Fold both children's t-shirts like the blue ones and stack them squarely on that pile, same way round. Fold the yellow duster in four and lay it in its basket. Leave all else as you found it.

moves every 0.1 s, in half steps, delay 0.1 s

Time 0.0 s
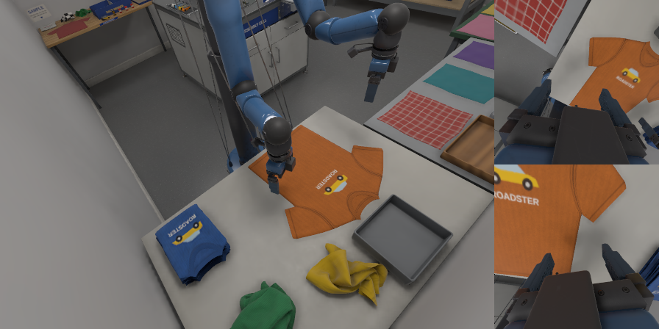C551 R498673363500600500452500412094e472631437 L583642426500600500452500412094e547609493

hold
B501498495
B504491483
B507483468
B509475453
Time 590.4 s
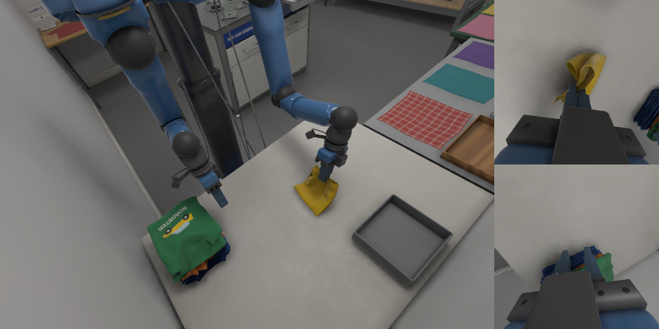C551 R448670344524593470549462422029e398647425 L534682366479595477425469442005e509649446

L500460491491488500500
L499454488489484499500
L503452486489480499500
L506454488489478499500
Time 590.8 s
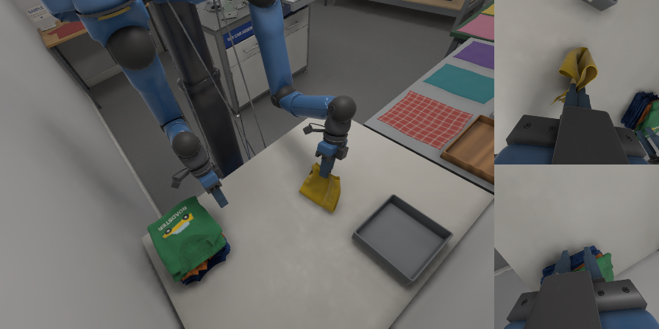C551 R448670344524593470549462422029e398647425 L534672364483593468431465436005e508649447

L508460489491476500500
L510464489495476502500
L511466488496476503500
L511470488496474503500
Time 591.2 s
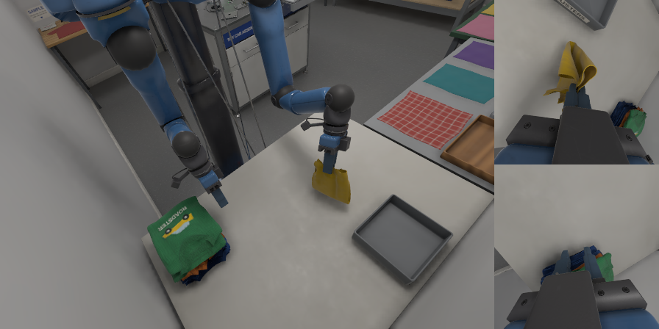C551 R448670344524593470549462422029e398647425 L536663361489591460444461427005e509649446

L513472489495474502500
L513474489495476502500
L513476489496476503500
L515478485496474503500
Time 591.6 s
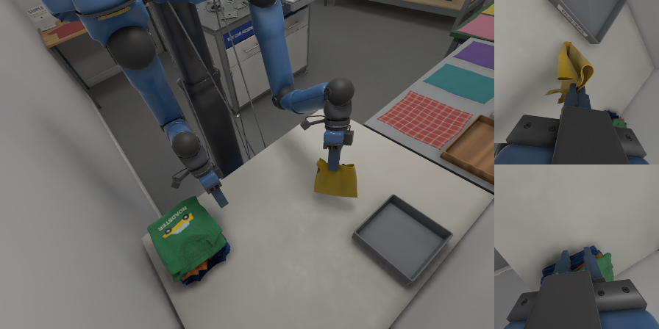C551 R448670344524593470549462422029e398647425 L539658359495590456460458419005e509649444

L515480483496474503500
L517482484497476501500
L519482485496476500500
L520482483495474502500
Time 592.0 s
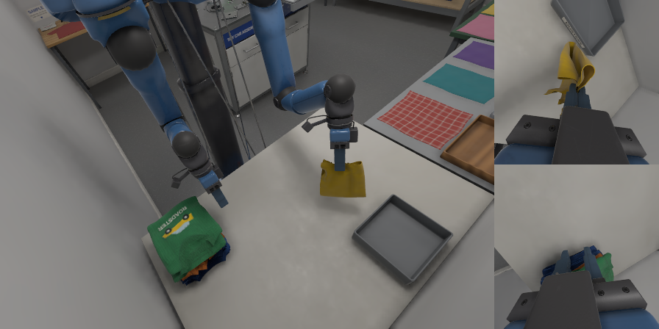C551 R448670344524593470549462421029e398647425 L542653355503588453477455414005e511648441

L522484484496476503500
L524484483496476503500
L526486480496474503500
L526488480496474503500
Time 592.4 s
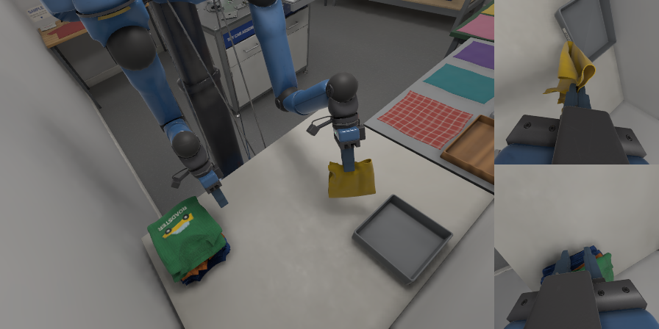C551 R448670344524593470549462422029e398647425 L547650351510587452495452412005e512646437

L527488478495476502500
L527492478495476502500
L528494476496474503500
L532496474496474503500
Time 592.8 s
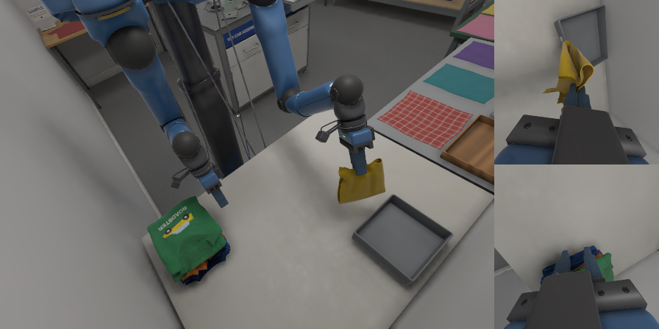C551 R448670344524593470549462422029e398647425 L553648346518586452513449415004e514644433

L536496469495476502500
L539498468495476502500
L541498465495476502500
L544498464495476504500
